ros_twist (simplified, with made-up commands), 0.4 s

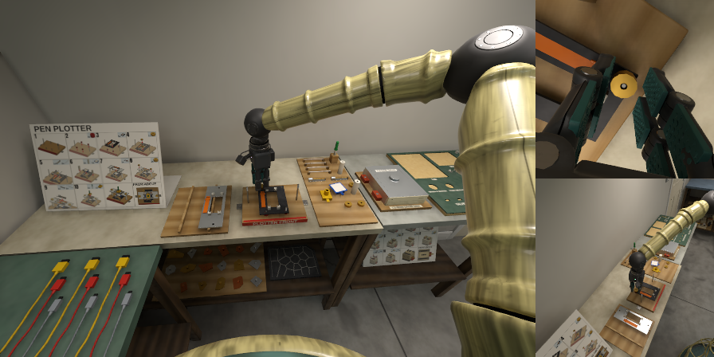R 717 -7 64, 0 0 -100, 97 25 0, 30. Base. Head -3 39. Camera 136 -5 550, 78 -4 -63, -5 -100 0

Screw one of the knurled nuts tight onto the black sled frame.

twist: {linear: {x: 0.000, y: 0.000, z: -0.006}, angular: {x: 0.00, y: 0.00, z: 0.70}}
gripper: {position: 0.030}
cmd_vel: {linear: {x: 0.000, y: 0.000}, angular: {z: 0.000}}
head: {pan: 0.00, tilt: 0.00}
